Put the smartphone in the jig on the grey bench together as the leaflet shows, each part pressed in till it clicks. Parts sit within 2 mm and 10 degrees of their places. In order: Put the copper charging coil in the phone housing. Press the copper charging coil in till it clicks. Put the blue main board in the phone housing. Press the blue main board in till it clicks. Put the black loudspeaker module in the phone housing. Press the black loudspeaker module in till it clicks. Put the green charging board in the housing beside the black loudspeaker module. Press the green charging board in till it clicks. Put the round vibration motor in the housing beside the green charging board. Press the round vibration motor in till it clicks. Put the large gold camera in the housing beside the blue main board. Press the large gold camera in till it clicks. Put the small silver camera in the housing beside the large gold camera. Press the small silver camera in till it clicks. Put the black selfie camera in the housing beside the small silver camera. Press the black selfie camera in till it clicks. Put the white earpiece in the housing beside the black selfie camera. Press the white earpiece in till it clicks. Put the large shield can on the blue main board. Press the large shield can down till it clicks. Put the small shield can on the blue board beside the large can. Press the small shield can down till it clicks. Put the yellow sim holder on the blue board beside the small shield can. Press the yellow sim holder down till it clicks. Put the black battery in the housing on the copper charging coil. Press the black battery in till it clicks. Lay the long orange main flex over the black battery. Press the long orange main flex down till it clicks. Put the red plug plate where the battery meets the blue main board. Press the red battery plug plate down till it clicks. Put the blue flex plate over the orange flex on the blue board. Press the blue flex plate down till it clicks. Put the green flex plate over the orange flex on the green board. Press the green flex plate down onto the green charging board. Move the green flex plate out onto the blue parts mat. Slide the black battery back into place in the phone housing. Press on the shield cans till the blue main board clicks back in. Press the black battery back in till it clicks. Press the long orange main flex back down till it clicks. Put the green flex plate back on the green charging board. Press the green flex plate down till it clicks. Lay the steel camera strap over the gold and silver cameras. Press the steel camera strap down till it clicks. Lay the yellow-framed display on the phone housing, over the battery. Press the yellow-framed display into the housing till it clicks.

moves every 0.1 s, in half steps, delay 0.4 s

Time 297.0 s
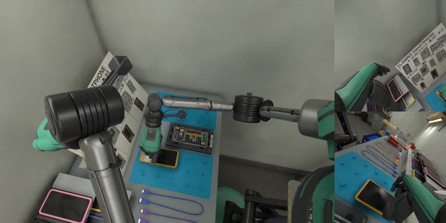C557 R490680314505600497479498402018t517524607i517570610m506543575r491540566l479540559e573639339 L457595288501600499593499464096t515512623i521394624m504394625r487393622l472396602e505595215

Rt498491498m501527502
hold
Rm500507499
hold
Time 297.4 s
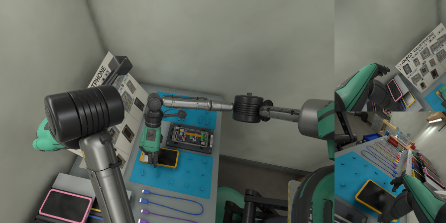C557 R490680314504600497479498402088t517493624i521603625m505588626r491540566l479540559e572639339 L457595288501600499593499464096t515512623i521394624m504394625r487393622l472396602e505595215

hold
hold
hold
hold
hold
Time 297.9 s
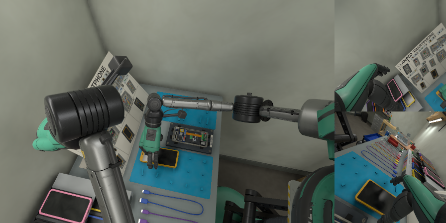C557 R490680314504600497479498402096t515488623i524606624m506607625r491540566l479540559e572639339 L457595288501600499593499464096t515512623i521394624m504394625r487393622l472396602e505595215

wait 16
R506534498t500507502i500493501m500496500
R509562498m500495500
R509556498m500494500
R503528500m500499500
R500510500t500506501i500497501m500498501r500501499
Rt500501500i501500500m500498500r499500500
Rt500502500i500498500m500497500
